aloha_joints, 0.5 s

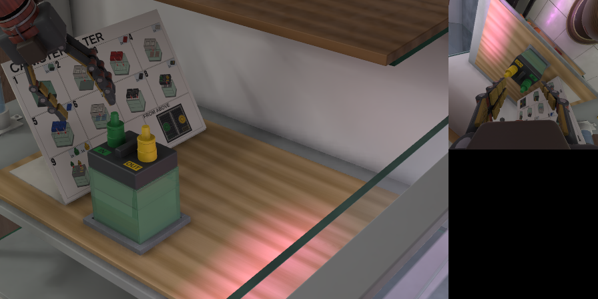R joints 6 -34 17 108 1 60 117, 423 -37 1149, 47 -4 -88, -73 54 -41, 80. Torso joints 21. Base. Camera -50 -1042 1681, 53 69 -50, 79 -61 0
[0.108, -0.596, 0.304, 1.888, 0.017, 1.055, 2.041, 0.61, 0.021, 0.000, 0.000, 0.000]

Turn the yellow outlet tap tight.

[0.093, -0.715, 0.306, 1.981, 0.023, 0.971, 1.972, 0.61, 0.021, 0.000, 0.000, 0.000]
